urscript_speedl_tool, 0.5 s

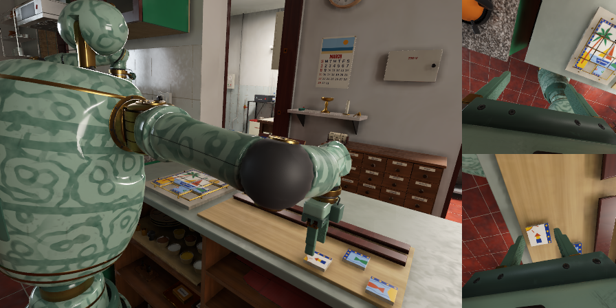R 225 358 552, 0 100 1, 63 0 78, 59. L -454 118 1089, 0 100 0, 85 0 -53, 110. Base. Camera 413, 1 26 97, 100 -6 0

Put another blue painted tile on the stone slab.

speedl(in_tool([-0.017, -0.004, 0.004, 0.00, 0.00, 0.00]), a=5) # right
rq_move(118) # right
speedl(in_tool([0.000, 0.000, 0.000, 0.00, 0.00, 0.00]), a=5) # left
rq_move(0) # left
set_base([0.000, 0.000, 0.000])
